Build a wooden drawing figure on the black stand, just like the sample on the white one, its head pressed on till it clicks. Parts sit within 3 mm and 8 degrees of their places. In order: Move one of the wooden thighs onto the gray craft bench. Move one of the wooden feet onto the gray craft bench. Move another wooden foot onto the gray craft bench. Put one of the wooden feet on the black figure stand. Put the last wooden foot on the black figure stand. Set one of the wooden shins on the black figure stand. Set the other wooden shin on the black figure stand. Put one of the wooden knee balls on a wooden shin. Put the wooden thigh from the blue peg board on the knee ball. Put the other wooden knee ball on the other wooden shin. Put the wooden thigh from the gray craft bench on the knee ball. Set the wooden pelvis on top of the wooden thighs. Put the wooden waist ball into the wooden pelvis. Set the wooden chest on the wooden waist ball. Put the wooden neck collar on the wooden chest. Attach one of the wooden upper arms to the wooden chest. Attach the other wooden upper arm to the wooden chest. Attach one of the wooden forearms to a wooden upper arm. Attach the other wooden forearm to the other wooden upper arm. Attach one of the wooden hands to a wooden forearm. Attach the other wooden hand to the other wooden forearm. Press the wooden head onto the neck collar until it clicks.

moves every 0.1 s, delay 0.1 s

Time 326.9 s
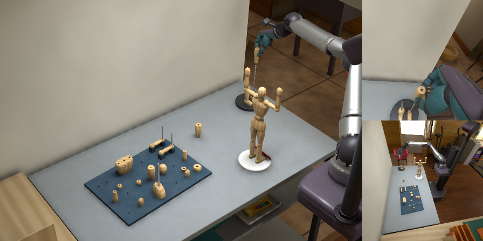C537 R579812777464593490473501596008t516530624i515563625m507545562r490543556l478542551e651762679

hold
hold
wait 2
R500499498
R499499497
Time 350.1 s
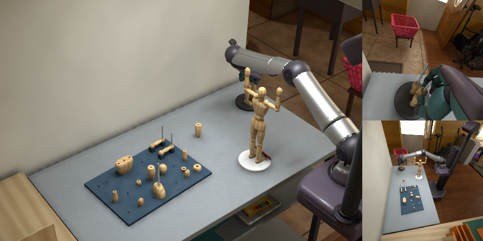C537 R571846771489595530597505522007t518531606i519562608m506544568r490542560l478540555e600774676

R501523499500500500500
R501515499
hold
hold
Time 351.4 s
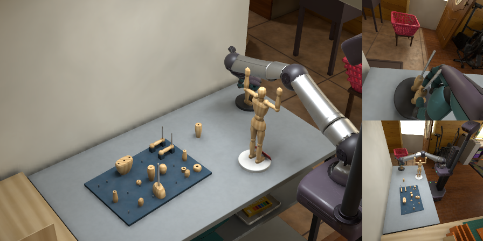C537 R571853771489595530597505522016t518525607i518567608m506544568r490542561l478540555e599779677

Rm500500503r500500502
R501498500i500499500
R501496500m500500501r500500502l501500501
R501489499500499500500
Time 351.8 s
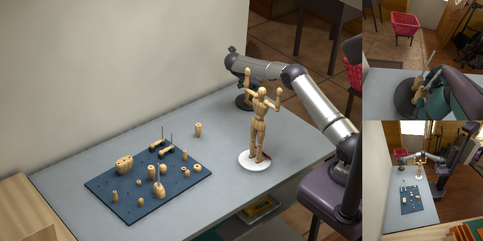C537 R571853771489595530597505522016t517526606i517569608m506543573r490542563l478539559e599779677

R501479498500498500500r500499501
R500463497500495500500
R499450497500492500500r500499501e510468493
R497441494501489500500e513460490
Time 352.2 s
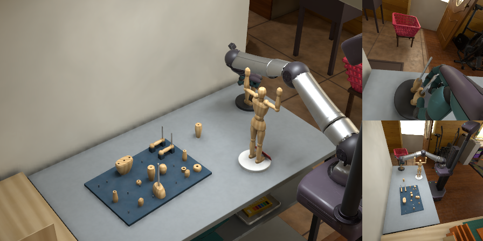C537 R571848770488595530597505524015t517526606i517568608m506544574r490541565l479539559e600774676

R495438491501487500500
R492439487501486500500
R490443485500486499500
R490452485500488500500
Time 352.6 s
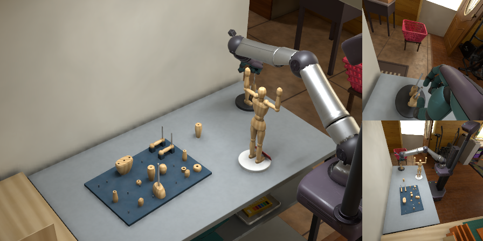C537 R569828768484594529593504537015t517526606i517568608m506544574r490540566l479539559e605760671

R491462487500490500500
R495477491
R498488495
R500497498500499500500
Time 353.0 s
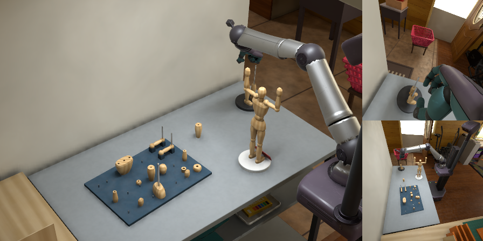C537 R566814764481594527588504548015t517526606i517568608m506544574r490540566l479539559e607751666

hold
R501499499
hold
Rt500499501i499502502
Rt501494509i498509511
Rt500482517i497522517
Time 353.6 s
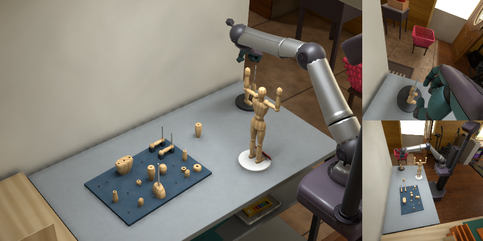C537 R565814763481594527587504549015t517526607i517568608m506544574r490540566l479539559e607750665

Rt501472516i499529513
Rt499472507i500522504
Rt498480499i501512499
Rt497490498i500506499
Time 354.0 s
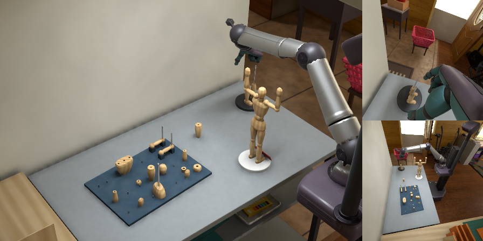C537 R565814763481594527587504549059t518498625i515599625m506544574r490540566l479539559e607750665

hold
hold
hold
R500488499t500511501i500489501
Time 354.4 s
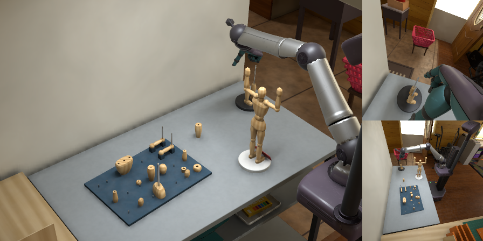C537 R565814763481594527587504549071t515488623i515603624m506544574r490540566l479539559e607750665

R498478496500499500500t500516502i500488501
R490468486500495500500t500514501i500488500
R480467473501491500500t500511500i500490500e504480484
R469474460501487500500t500510500i500489500
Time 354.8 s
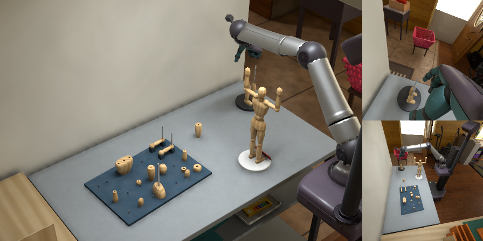C537 R564807761480595526586504551048t515503625i515589625m506544574r490540566l479539559e607748664

R462485451501484500500t500511500i500489500
R458496446501482500500t500511500i500490500
R458503445501482500500t500509500i500495500
R457508444501482500500t500498500e500483479
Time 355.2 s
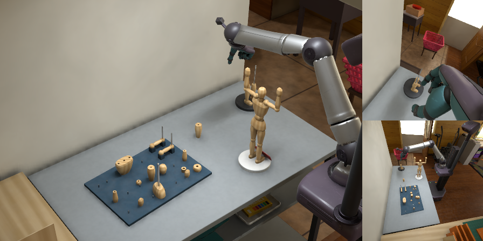C537 R551802746476594523575503566028t515517625i515576626m506544574r490540566l479539559e609740656

R458511445500482500500t501503499i501492499m500500498r500500499l500500499
R458513446500481500500t500501500i500497500m500500501r500500501l500500501
R458515446500481501500t500507499i500495499m500500499r500500499l500500499
R458516446501482501500t500501500i500503500m500500501r500500501l500500501
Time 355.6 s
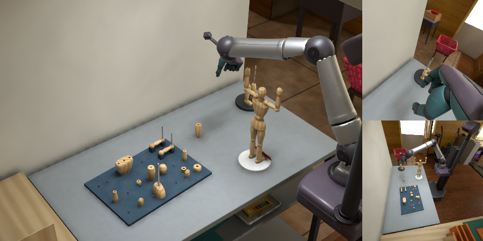C537 R536806728472594519560502580023t515519624i515571625m506543574r491540566l479539560e608734649

R459518446501482501500
R459519447501482500500e490500492
R459520448500482501500
R459521448500482501500i499500500
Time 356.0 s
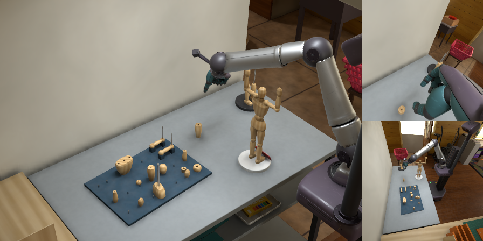C537 R521812710468594513542501591023t515520624i516574625m506543574r491540566l479539560e605732644

R459522448500482501500
R460522448501482501500
R460523448501482501500e480510496
R460524449501482501500
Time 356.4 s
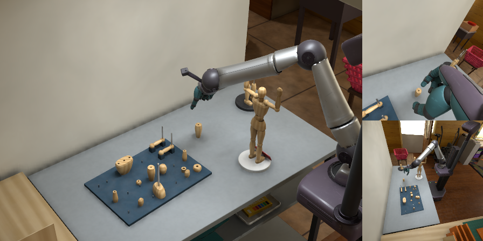C537 R507820693465593507522501597024t515520624i515574625m506543574r491540566l479539560e600734642

R460525449500482501500
R460525449500482501500
R460526449500482501500
R460527449500482501500e472519496
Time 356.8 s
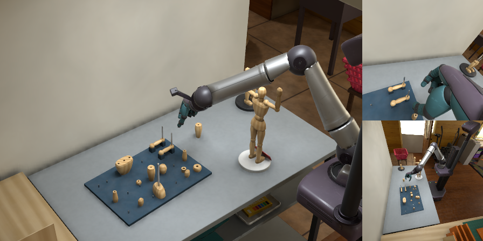C537 R493828676464593500502501600024t515520624i515574625m506543574r491540566l479539560e593738640

R460528450500482501500e471522496
R461529451500482501500e471524496
R462530452501483501500e470526493
R464532454501485501500
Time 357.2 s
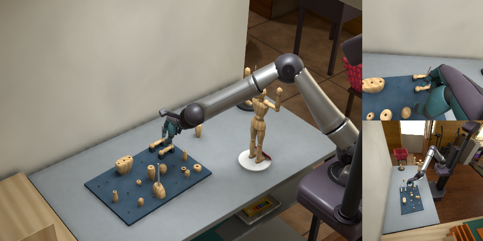C537 R479838659464593493481501598024t515520624i515574625m506543574r491540566l479539560e583745639

R468533458500488501500
R477531470500492501500
R487527482
R495517492
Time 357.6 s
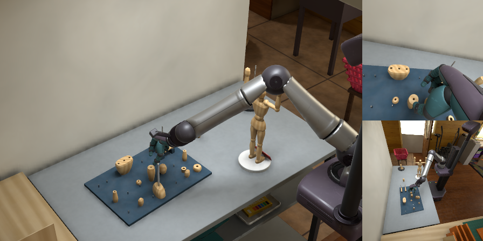C537 R469849646465593488468500595024t515520624i515574625m506543574r491540566l479539560e573754636

hold
hold
hold
hold
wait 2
